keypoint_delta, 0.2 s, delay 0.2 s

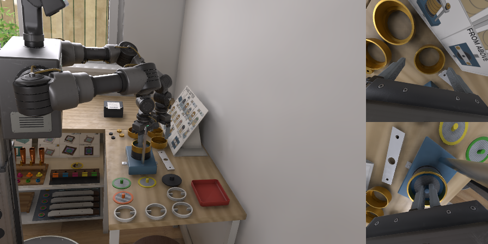R -112 689 1295, 0 100 0, -51 0 -86, 12. L -42 720 1505, 0 100 0, 76 0 -65, 105. Base. Camera 1556, 5 39 92, 99 -13 0

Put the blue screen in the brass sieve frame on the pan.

R500504500495500491507500511 B500500500
